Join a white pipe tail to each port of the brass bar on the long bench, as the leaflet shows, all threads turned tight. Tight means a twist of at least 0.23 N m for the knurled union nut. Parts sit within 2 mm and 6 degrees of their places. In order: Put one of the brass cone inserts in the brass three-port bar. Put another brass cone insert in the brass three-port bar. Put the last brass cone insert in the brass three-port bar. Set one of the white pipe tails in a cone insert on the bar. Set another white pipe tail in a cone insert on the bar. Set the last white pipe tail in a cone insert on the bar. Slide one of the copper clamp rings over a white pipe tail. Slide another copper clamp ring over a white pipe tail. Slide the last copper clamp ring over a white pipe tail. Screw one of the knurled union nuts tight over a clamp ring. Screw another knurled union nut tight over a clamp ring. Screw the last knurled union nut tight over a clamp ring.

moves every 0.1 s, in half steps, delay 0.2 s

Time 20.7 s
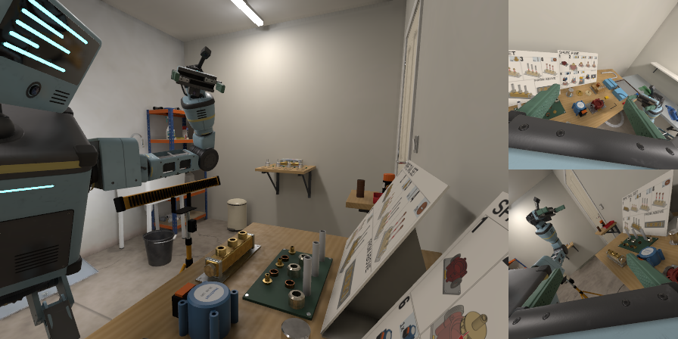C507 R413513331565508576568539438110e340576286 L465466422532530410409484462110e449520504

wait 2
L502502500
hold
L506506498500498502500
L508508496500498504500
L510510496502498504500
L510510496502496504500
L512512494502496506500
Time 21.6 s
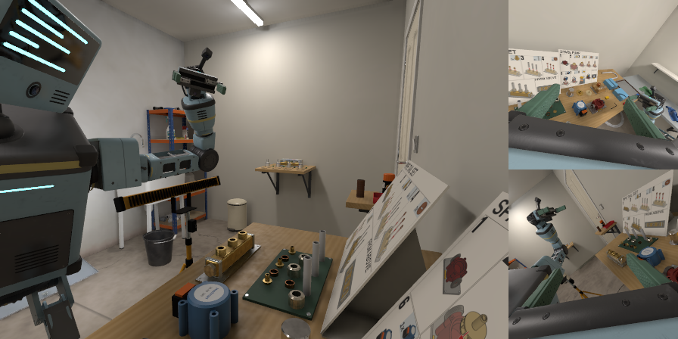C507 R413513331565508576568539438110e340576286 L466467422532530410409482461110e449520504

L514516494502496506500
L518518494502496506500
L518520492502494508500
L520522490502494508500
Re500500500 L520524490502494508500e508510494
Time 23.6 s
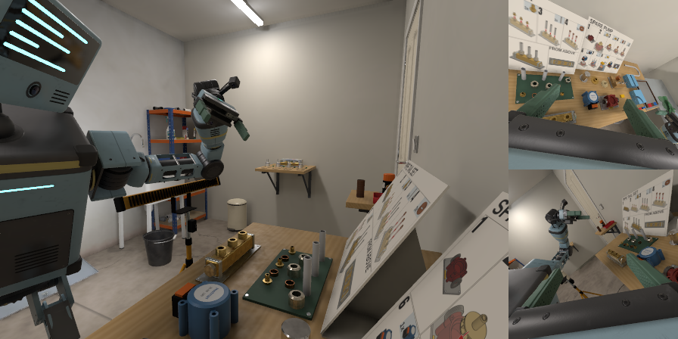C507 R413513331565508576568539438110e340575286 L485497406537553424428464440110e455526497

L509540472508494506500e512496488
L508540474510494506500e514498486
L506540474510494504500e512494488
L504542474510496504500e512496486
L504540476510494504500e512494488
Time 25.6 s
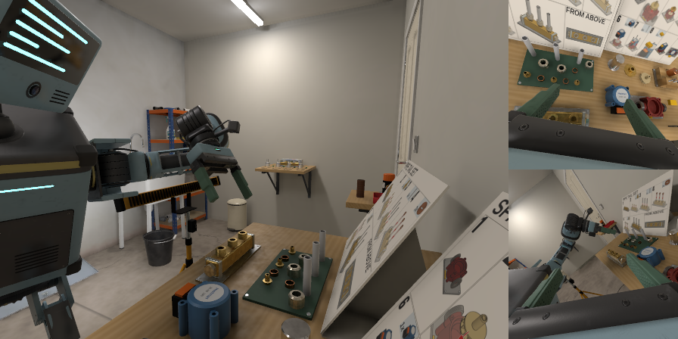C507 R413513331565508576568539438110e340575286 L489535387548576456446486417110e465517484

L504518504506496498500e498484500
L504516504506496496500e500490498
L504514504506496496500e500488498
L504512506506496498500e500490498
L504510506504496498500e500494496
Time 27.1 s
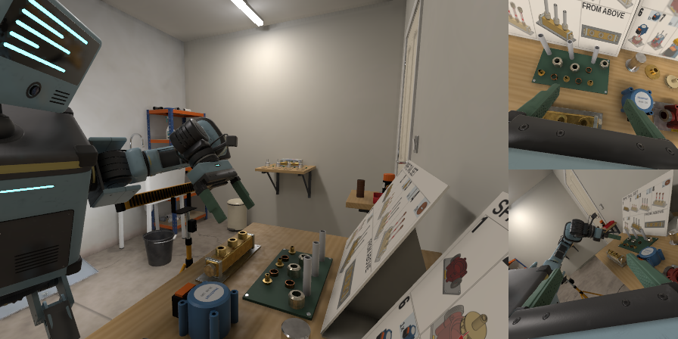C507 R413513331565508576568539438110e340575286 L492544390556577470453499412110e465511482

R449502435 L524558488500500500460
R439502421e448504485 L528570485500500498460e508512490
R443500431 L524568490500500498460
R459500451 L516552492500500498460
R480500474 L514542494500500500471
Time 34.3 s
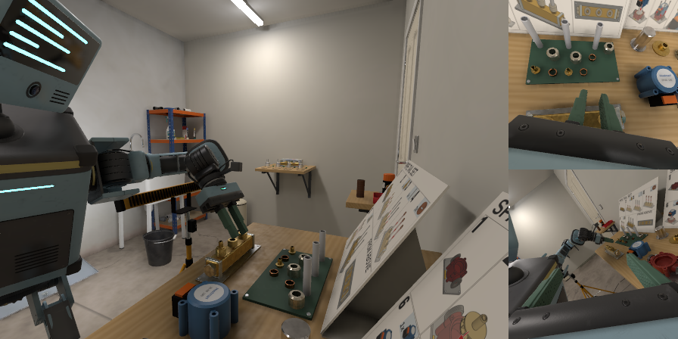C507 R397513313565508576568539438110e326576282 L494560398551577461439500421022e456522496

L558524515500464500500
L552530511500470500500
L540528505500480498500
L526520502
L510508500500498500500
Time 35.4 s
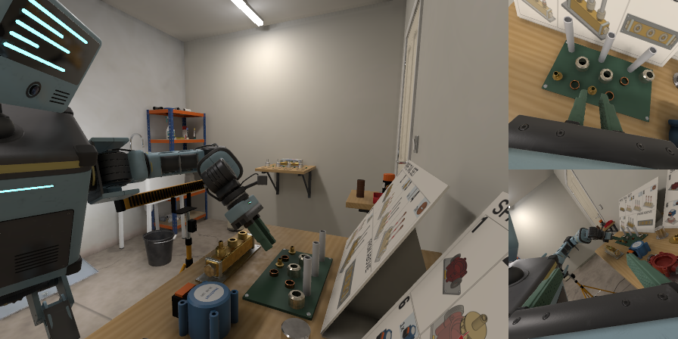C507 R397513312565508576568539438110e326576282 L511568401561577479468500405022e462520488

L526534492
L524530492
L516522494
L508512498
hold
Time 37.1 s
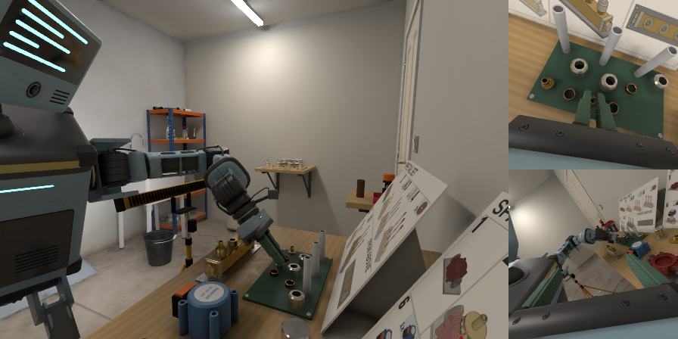C507 R397513312565508576568539438110e326576282 L518576399561577479468500405010e465521484

L440444517500480500500
L422446521500472500500
L416452524500468500500
L414464524500470500500
L418478523500474502500
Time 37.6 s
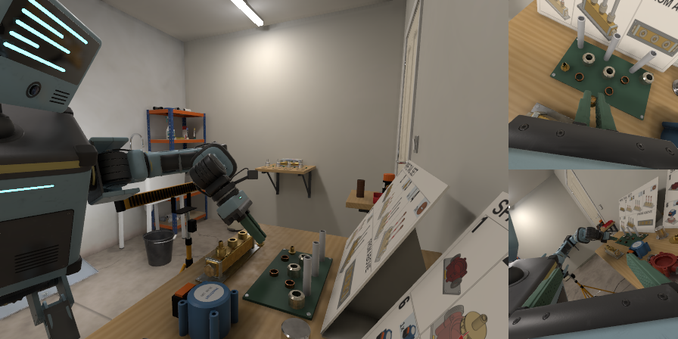C507 R397513313565508576568539438110e326576282 L504563403563577489484500401010e463518486

L440496517500482502500
L464510511e502494492
L484512504502496500500
hold
hold
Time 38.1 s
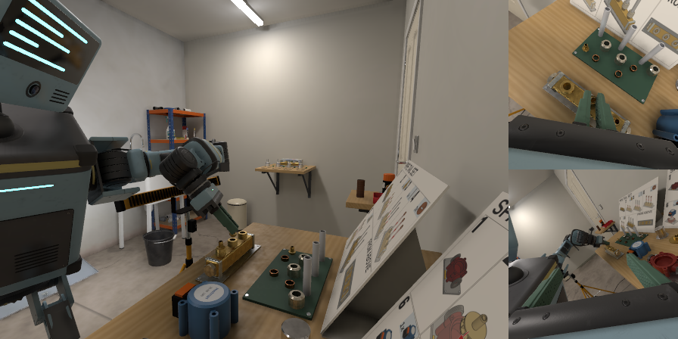C507 R397513312565508576568539438110e326576282 L488560408564577500500500400010e464516484

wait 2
L500500500
hold
L500504500
L500508500
L500510500
L500508500
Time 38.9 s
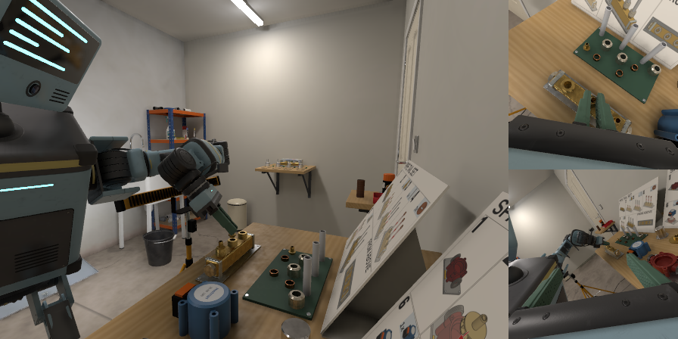C507 R397513312565508576568539438110e326576282 L488561408564577501501500400010e465516484

L500508502
L500508502
L500506500
hold
hold
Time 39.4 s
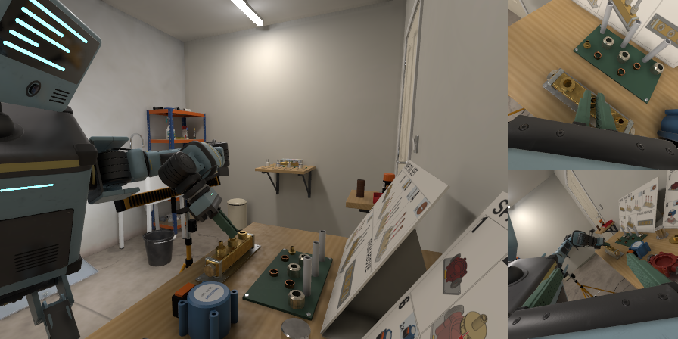C507 R397513312565508576568539438110e326576282 L488563408564577501501500400010e465517484

L500500500
hold
L500500500500502500512
hold
hold
hold
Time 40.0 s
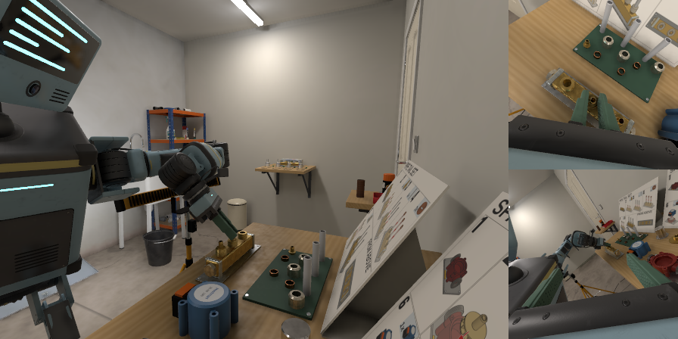C507 R397513312565508576568539438110e326576282 L488564408564577500500500400022e465517484

L502492500
L504476502
L520470510500502500500
L548480521500506500500
L575496529500510500500
L591510534500516498500
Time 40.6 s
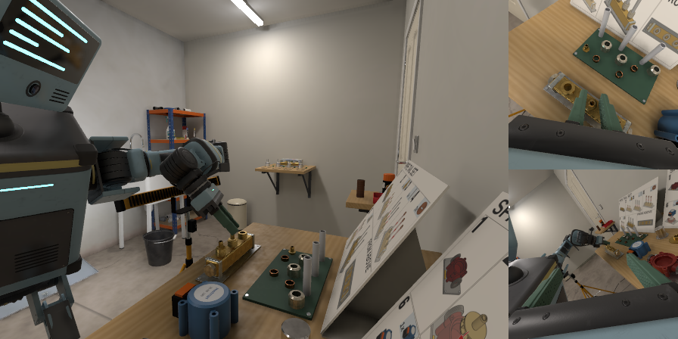C507 R397513312565508576568539438110e326576282 L490560409564577500499500400022e464516485

L595524534500518498500
L595534532500518498500
L580536523500514498500
L556532513500508498500
L530522505500504500500
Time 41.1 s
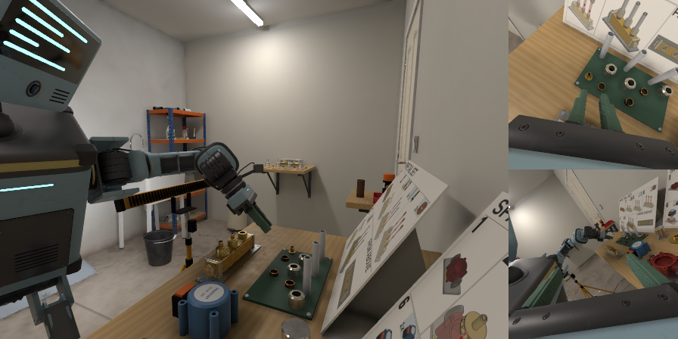C507 R397513313565508576568539438110e326576282 L513563417564577491486500401022e457522495

L512510500
hold
hold
hold
L508508500
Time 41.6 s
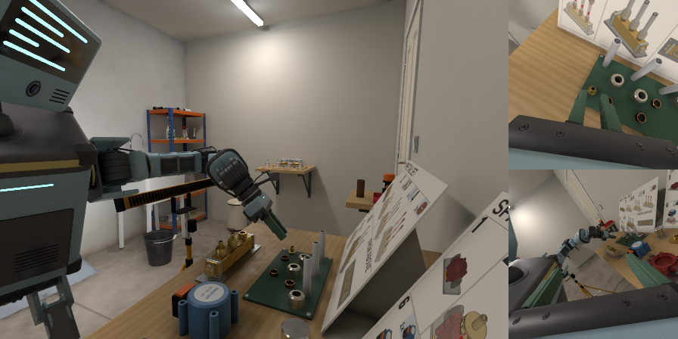C507 R397513312565508576568539438110e326576282 L521568418564576489482500402022e457523496

L516520498
L524530496
L528534493
L524530496
L518522498
L510510498
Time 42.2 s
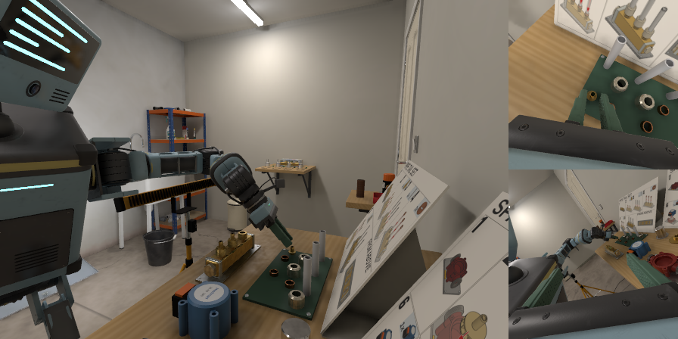C507 R397513312565508576568539438110e326576282 L525574417564576489482500402022e459523493

hold
hold
hold
L500500500500500500486
hold
hold
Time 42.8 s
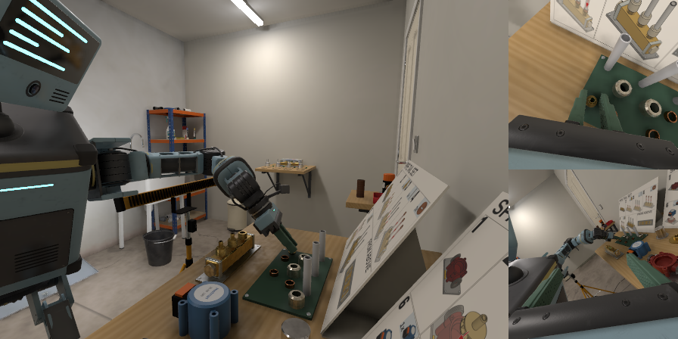C507 R397513312565508576568539438110e326576282 L528577417564576489482500402022e460523492

L500500500500500500496
hold
hold
L496490502500500500504
L490474502
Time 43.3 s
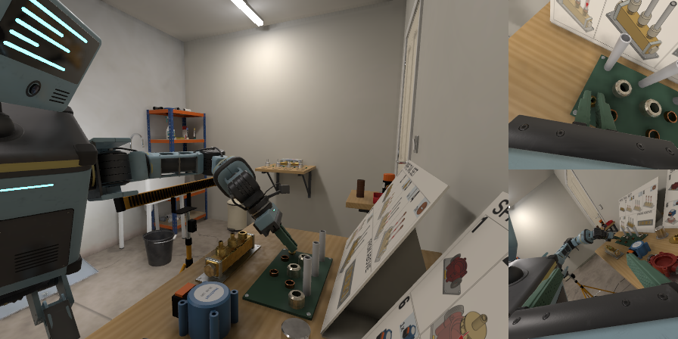C507 R397513312565508576568539438110e326576282 L528577417564576489482500402010e460523492

L470458503500506500500
L442448503500514500500
L420446505500518500500
L408450506500522500500
L404460506500524500500
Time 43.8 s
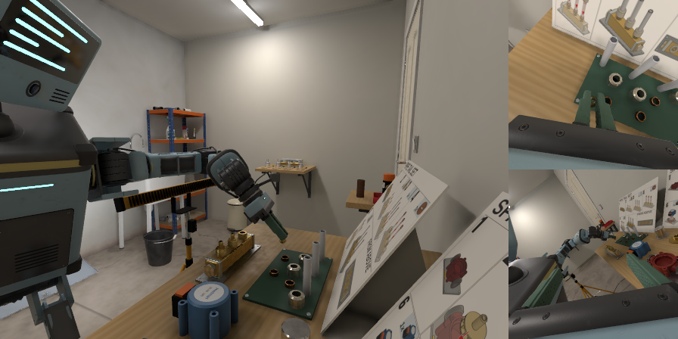C507 R397513312565508576568539438110e326576282 L519567418563576484476500403010e456523496

L404470508500522500500
L420486505500516502500
L446504503500510502500
L470514501
hold
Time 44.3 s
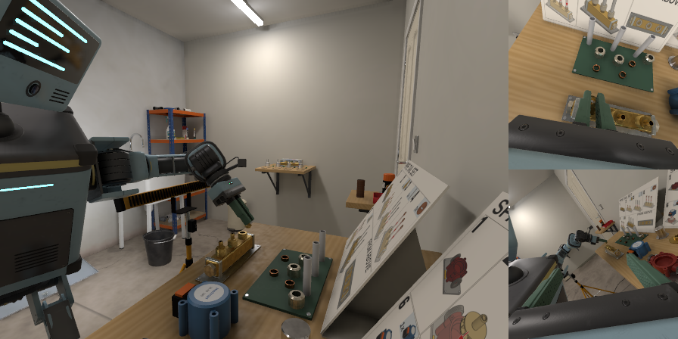C507 R397513313565508576568539438110e326576282 L496559420559576473459500409010e444527508

hold
hold
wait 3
L500502500
L500506500
L500508500
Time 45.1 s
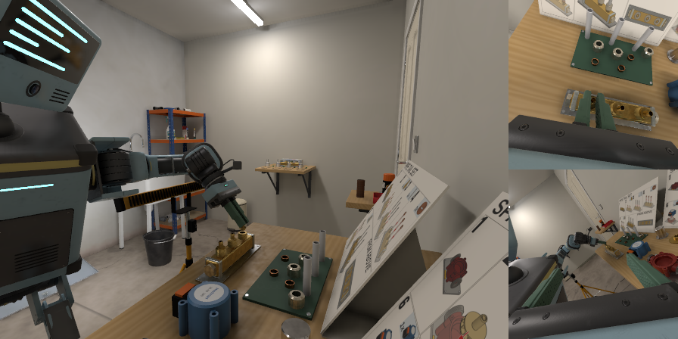C507 R397513312565508576568539438110e326576282 L494561420559576473458500409010e442527509

L500508500
L498508500
L498510500
L500510500
hold
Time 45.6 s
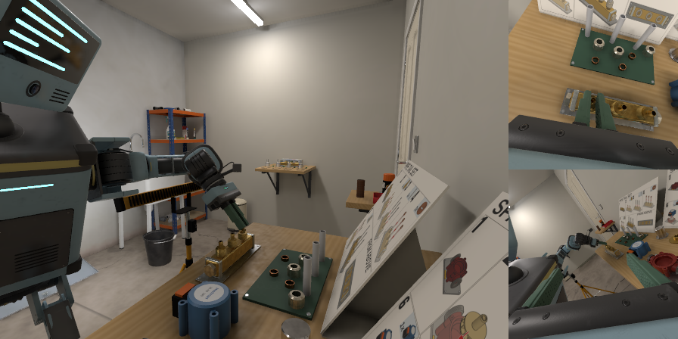C507 R397513312565508576568539438110e326576282 L493563420559576473458500409010e442527509

L500502500
hold
hold
L500500500500500500518
hold
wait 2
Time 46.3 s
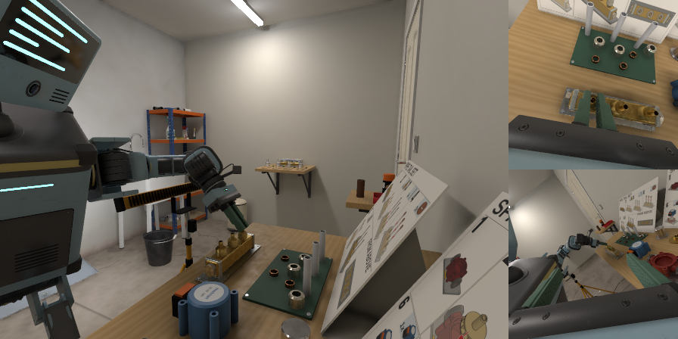C507 R397513312565508576568539438110e326576282 L493564420559576473458500409018e442527509

L500492500
L502478498
L510470482
L523470458
L537476435500502498500
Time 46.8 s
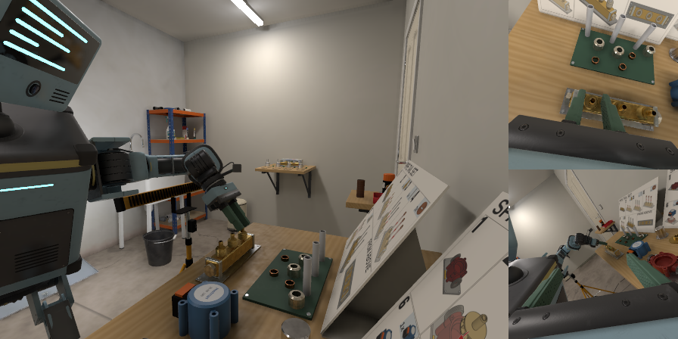C507 R397513313565508576568539438110e326576282 L494562420559576473458500409028e442527509

L547486419
Re500500500 L552494413500502498500e569470425
L552500411498504498500e561468421
L554504413
L556512415498502498500
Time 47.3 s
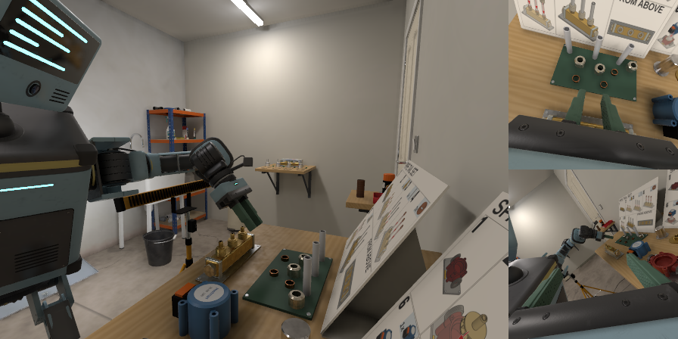C507 R397513312565508576568539438110e326576282 L503557402559576472457500410028e458521493

L557518419500502498500
L555524425500504498500
L549526439e523496442
L537526461498500498500
L522518482498500498500
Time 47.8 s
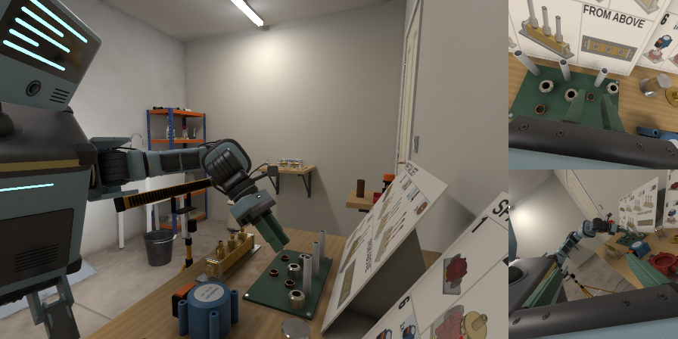C507 R397513312565508576568539438110e326576282 L518560380559575470455500411028e470517472

hold
L502502500
hold
hold
hold
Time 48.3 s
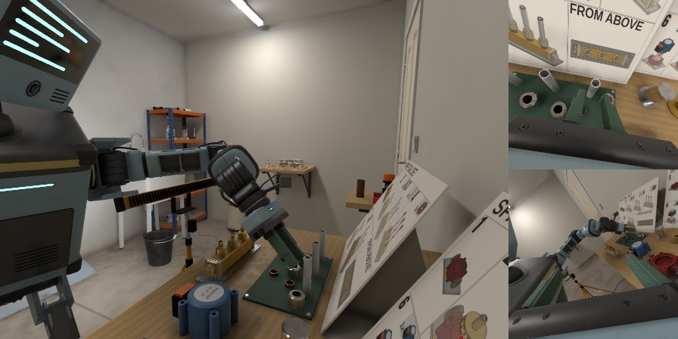C507 R397513313565508576568539438110e326576282 L523564374560574469454500411028e472517466

L508508498
L516518494
L524530488
L528534485
L526530490
L518520492
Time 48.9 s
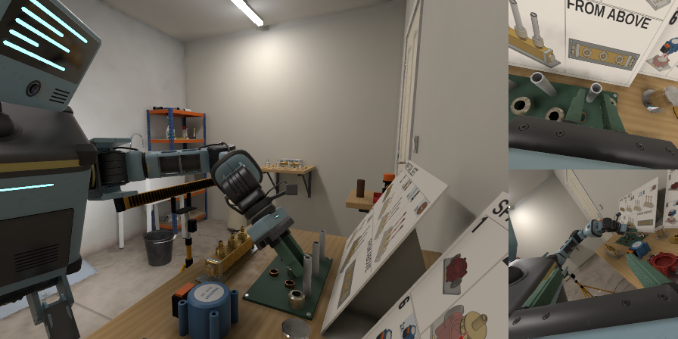C507 R397513312565508576568539438110e326576282 L527569372560574469454500411028e473518463

L508510496
hold
hold
hold
L500500500500500500482
hold
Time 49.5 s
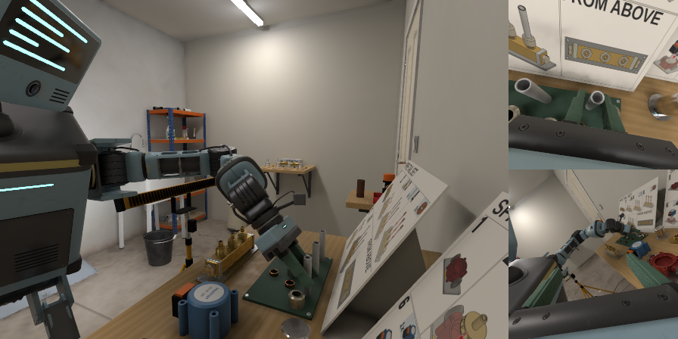C507 R397513312565508576568539438110e326576282 L530573371560574469454500411028e474520460

hold
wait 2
L500500500500500500494
L500490500
L500470500
L494454504
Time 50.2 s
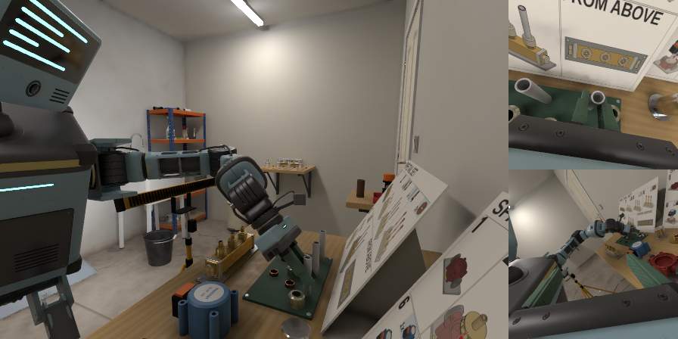C507 R397513312565508576568539438110e326576282 L530573371560574469454500411015e474520460

L482448508500502500500e494478518
Re498498500 L458452519500506500500e489478536
L431454531500512500500e479486558
L413460542500516500500e473496570
L405462544500520500500e467498575
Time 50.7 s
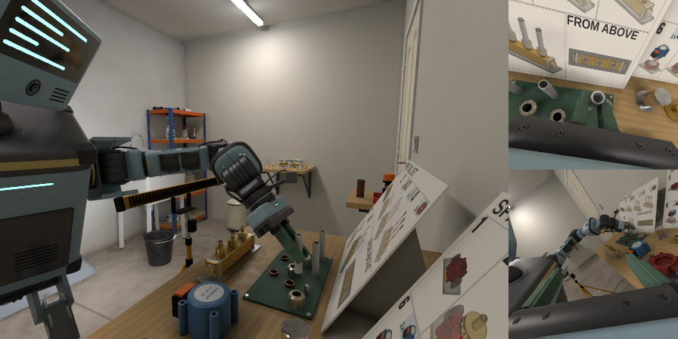C507 R397513312565508576568539438110e326575282 L524561374559574467451500413015e473516465

L403468544500522500500
L401476544502522502500
L401480544502520502500
L403486544500518500500
L419498537500514500500
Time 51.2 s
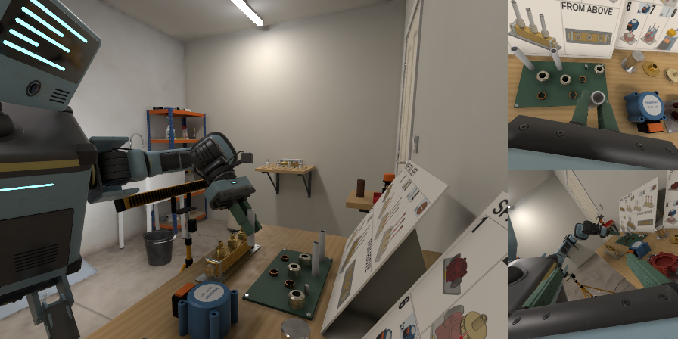C507 R397513312565508576568539438110e326576282 L498552386552574457436500423015e464517484

L442510525500510502500
L468514513
L488510504
hold
L500500500
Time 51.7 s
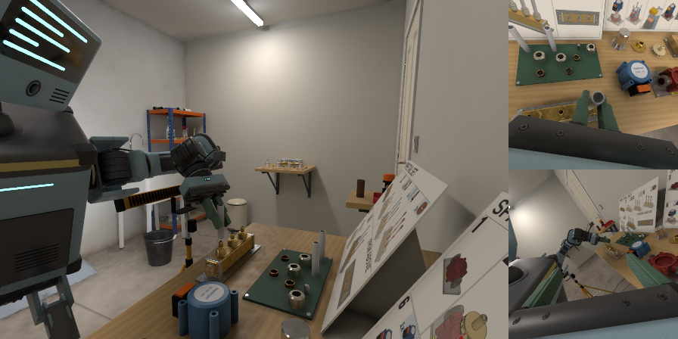C507 R397513312565508576568539438110e326576282 L482552393548574452429500429015e456521496

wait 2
L500502500
L502506502
L502510502
L500510502
L500508500
L500508500
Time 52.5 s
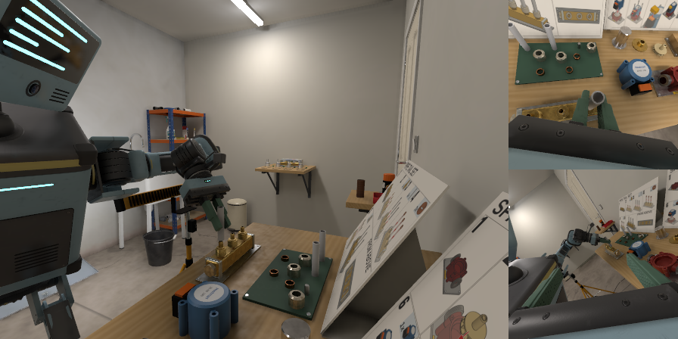C507 R397513312565508576568539438110e326576282 L483554394548574452430500429015e456521496

L500510500
L500512500
L500510500
L500510500
L500508500
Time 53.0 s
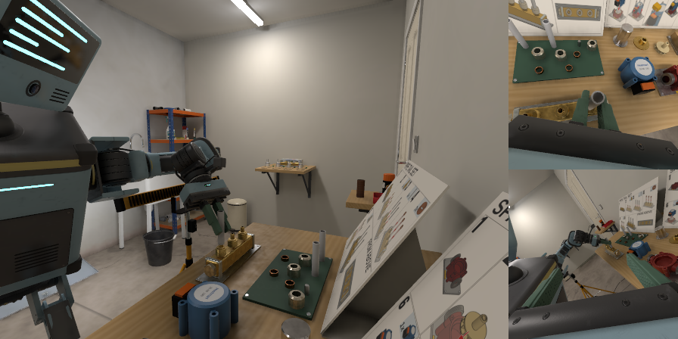C507 R397513312565508576568539438110e326576282 L483556394548574452430500429015e456522497

hold
L500502500
hold
hold
hold
L500500500500500500513
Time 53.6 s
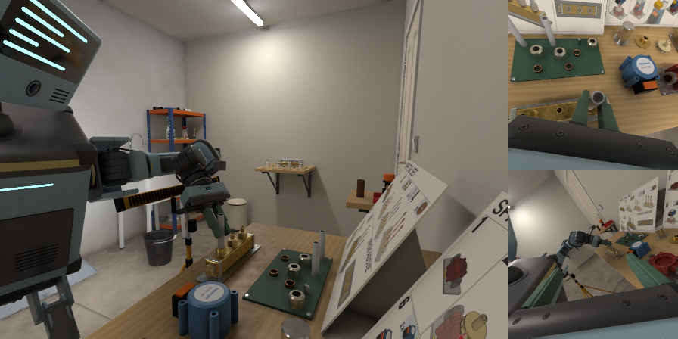C507 R397513312565508576568539438110e326576282 L483558394548574452430500429015e456522497

hold
hold
hold
L500494500
L500476500
L500456500
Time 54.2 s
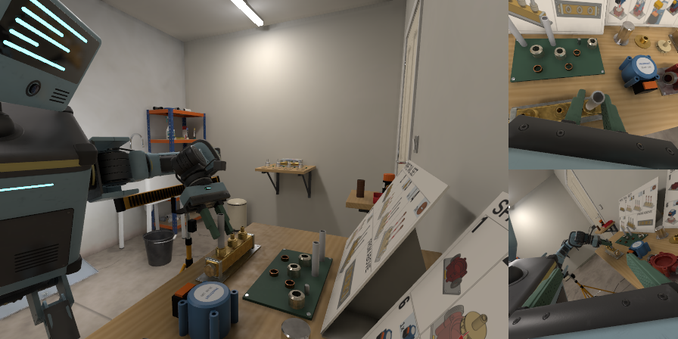C507 R397513312565508576568539438110e326576282 L483558394548574452430500429028e456522497

L500438500
L510434500500498500500
L536450501500494500500
L562476503500488500500
L584502502500480500500
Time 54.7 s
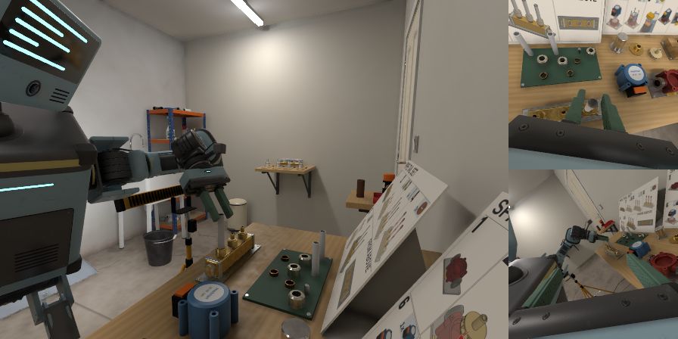C507 R397513312565508576568539438110e326576282 L483546394548574453430500429028e457520495

Re500502500 L596522502500476500500e518490476
L598536502500474498500
L598540502500472498500
L594550500500470500500
L590552496500472500500
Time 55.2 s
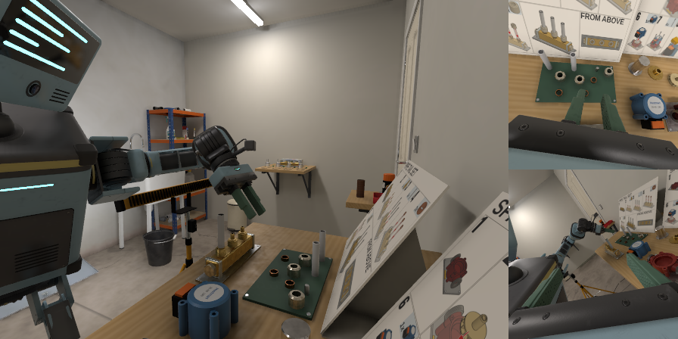C507 R397513312565508576568539438110e326576282 L505547394555574462443500418028e461517490

L582556495500476498500
L568554493500482498500
L548542493500488498500
L528528493e512500480
L512514496e506498492
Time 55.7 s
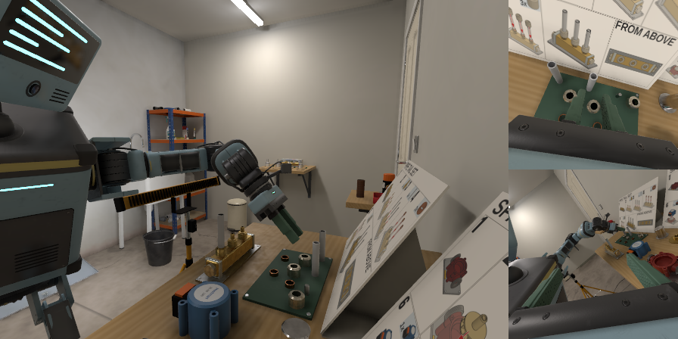C507 R397513312565508576568539438110e326576282 L528561393562574476464500407028e468518479

Le502498498
hold
hold
hold
L508508498
L518518496
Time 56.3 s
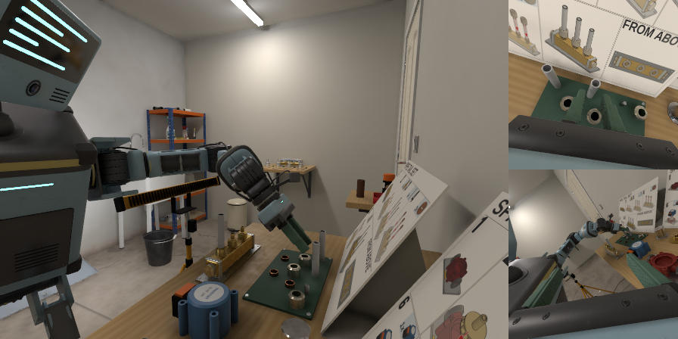C507 R397513312565508576568539438110e326576282 L531564392564574477466500406028e469518476

L526530492
L528534489
L524530492
L518522494
hold
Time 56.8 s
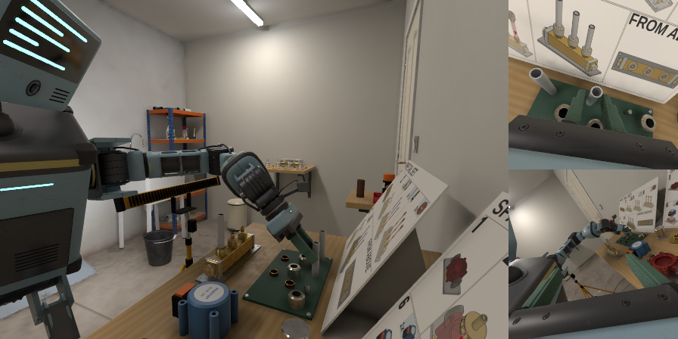C507 R397513312565508576568539438110e326576282 L537571390564574477466500406028e470520472

L504502500
hold
hold
L498500500500500500482
hold
hold
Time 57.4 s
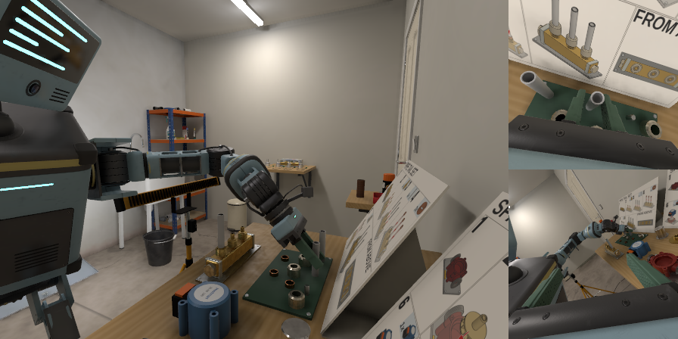C507 R397513312565508576568539438110e326576282 L539573389564574477466500406028e471521471

hold
L500498500
L500480500500500500494
L498462500
L486452504500498500500
Re500500498 L470450511500496500500e490480518
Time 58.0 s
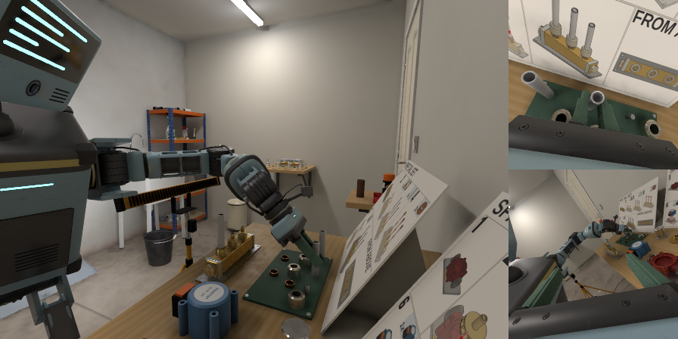C507 R397513312565508576568539438110e326576282 L539571390564574477466500406015e471520471

L442452521500492502500
L419454529500488502500
L405460536500484500500
L401466536500482500500
L399474536500482500500
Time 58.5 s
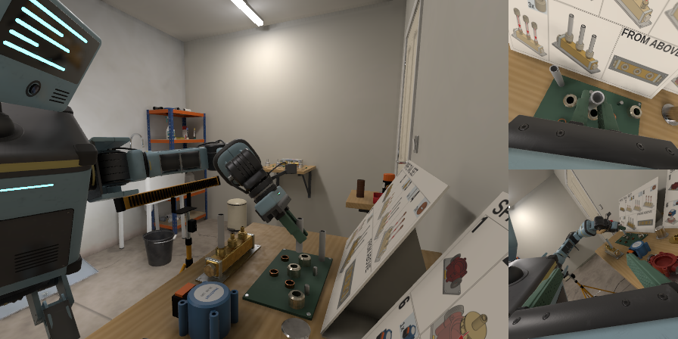C507 R397513312565508576568539438110e326576282 L527558394564574480471500404015e468517478

L399476536500482502500e484494524
L399484536500482502500e488494518
L403492534502484502500e492494512
L426506527502490500500
L454514517
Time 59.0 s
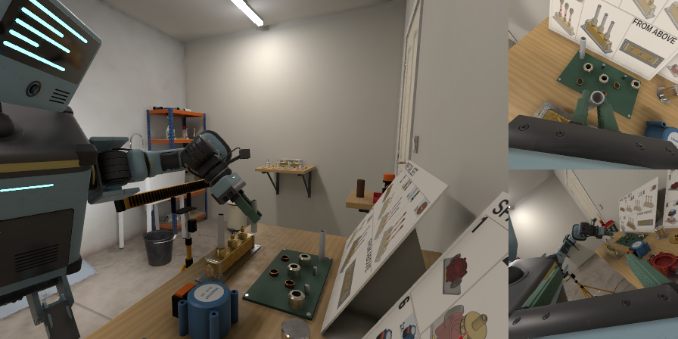C507 R397513312565508576568539438110e326576282 L500551404567574490487499401015e463516486

L480514506500498502500
L494506502
hold
hold
hold
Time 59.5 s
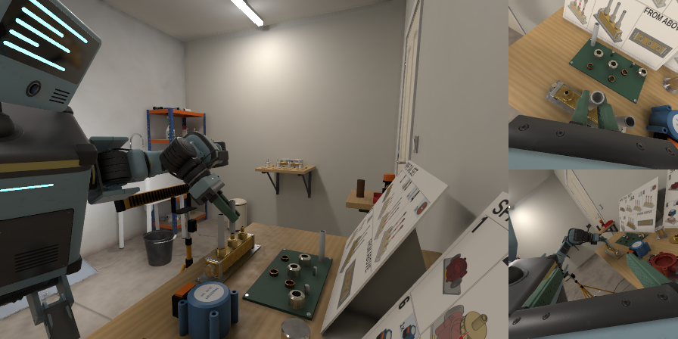C507 R397513312565508576568539438110e326576282 L489553408567574494491500400015e462517487

L500502500
L500508498
L500510498
L500510500
L500508500
L500508500
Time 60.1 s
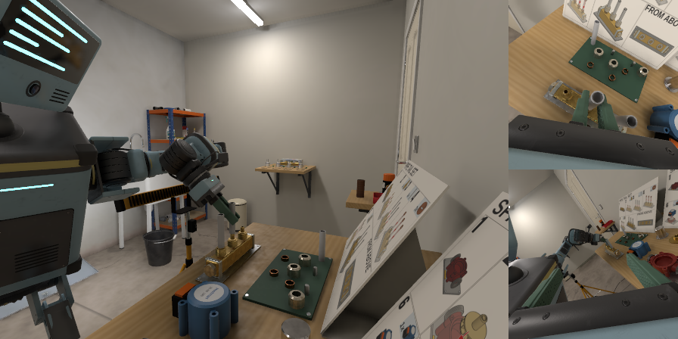C507 R397513312565508576568539438110e326576282 L489554408567574494491500400015e463517487

L500510500
L500510500
L500510500
L500510500
L500508500
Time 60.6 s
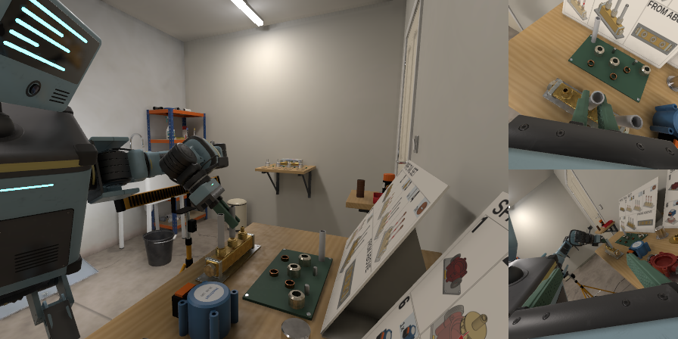C507 R397513312565508576568539438110e326576282 L489557408567574494491500400015e463518487

hold
hold
L500500500500500500513
hold
hold
